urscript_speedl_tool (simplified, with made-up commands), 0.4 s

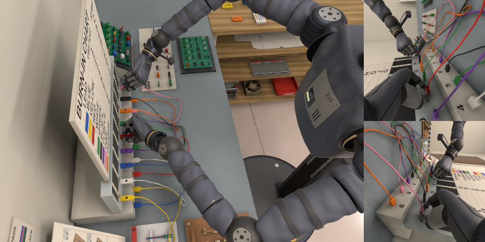R -197 865 694, -81 56 -18, 16 -10 -98, 0, tips 14 37 124, 17 59 126, 7 45 63, -10 43 56, -22 42 51. L -177 865 479, -82 57 0, 7 10 -99, 1, tips 15 -35 125, 17 -56 126, 7 -45 63, -10 -43 56, -22 -42 51. Base. Camera 992, 2 85 53, 100 -2 0

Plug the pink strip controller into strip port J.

right: speedl(in_tool([-0.007, 0.000, 0.010, 0.00, 0.00, 0.00]), a=5)
right: rq_move(255)
right: set_thumb([0.000, 0.000, 0.000])
right: set_index([0.000, 0.000, 0.000])
right: set_middle([0.000, 0.000, 0.000])
right: set_ring([0.000, 0.000, 0.000])
right: set_little([0.000, 0.000, 0.000])
left: speedl(in_tool([-0.008, 0.002, 0.009, 0.00, 0.00, 0.00]), a=5)
left: rq_move(255)
left: set_thumb([0.000, 0.000, 0.000])
left: set_index([0.000, 0.000, 0.000])
left: set_middle([0.000, 0.000, 0.000])
left: set_ring([0.000, 0.000, 0.000])
left: set_little([0.000, 0.000, 0.000])
set_base([0.000, 0.000, 0.000])
